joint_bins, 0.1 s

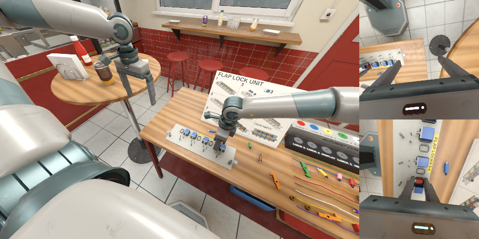R joints 98 11 -113 109 -90 67 7, 496 21 20, 0 -1 -100, 100 0 0, 33. L joints -17 119 21 126 113 -75 43, 431 409 228, 0 0 -100, 0 100 0, 128. Torso joints 710. Base. Camera 126 40 574, 59 32 -75, 48 -88 0

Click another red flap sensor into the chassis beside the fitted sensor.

128 128 128 128 128 128 128 79 128 128 128 128 128 128 128 255 128 128 128 128
